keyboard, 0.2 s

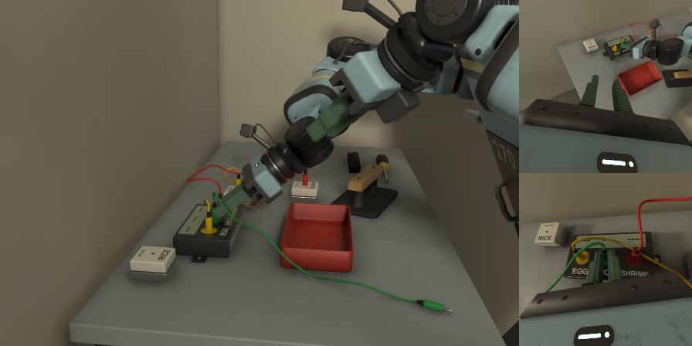R -71 343 900, -78 62 -6, -9 -1 100, 10. L 84 128 620, -54 67 52, 69 -1 72, 26. Base. Camera 400, 0 29 96, 100 -1 0

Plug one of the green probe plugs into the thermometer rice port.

R> z16
